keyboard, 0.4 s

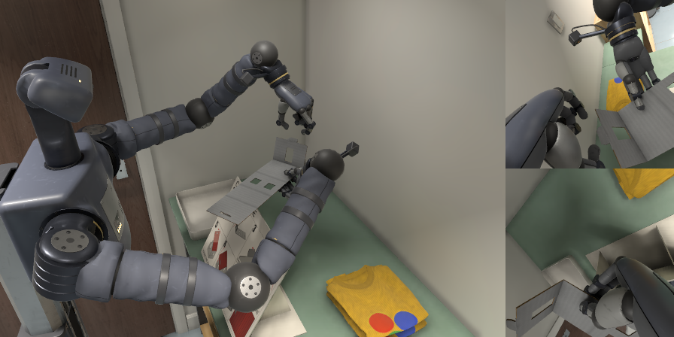R 57 624 978, -55 14 82, 21 98 -2, 0, tips 15 40 123, 21 52 126, 4 50 125, -13 47 121, -27 49 110. L 82 539 1061, 0 100 4, -78 -2 62, 25, tips 16 -19 107, 17 -75 108, 6 -44 74, -10 -40 64, -21 -39 59. Camera 993, -3 52 85, 100 6 0

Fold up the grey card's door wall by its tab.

L> r3 s1 thumb 0 -1 1 index -1 -1 2 middle 0 0 1
